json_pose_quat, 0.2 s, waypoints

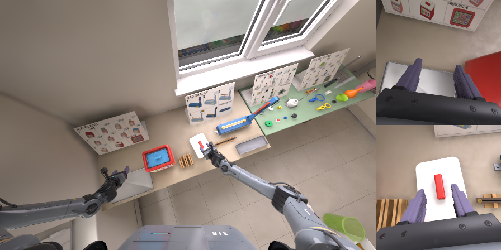R 410 -127 108, 57 30 -77, 47 -88 0, 50. L 235 424 217, 50 18 -85, 34 -94 0, 63. Base. Head 0 69. Camera 216 0 1073, 36 0 -93, 0 -100 0
{"right": {"position": [0.410, -0.127, 0.108], "rotation": [0.081, -0.912, -0.227, -0.331], "gripper": 0.050}, "left": {"position": [0.235, 0.424, 0.217], "rotation": [0.045, -0.946, -0.164, -0.274], "gripper": 0.063}, "base": [0.000, 0.000, 0.000], "head": [0.001, 1.199]}

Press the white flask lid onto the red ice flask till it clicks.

{"right": {"position": [0.411, -0.127, 0.108], "rotation": [0.081, -0.912, -0.226, -0.331]}, "left": {"position": [0.230, 0.439, 0.210], "rotation": [0.047, -0.947, -0.164, -0.272]}}
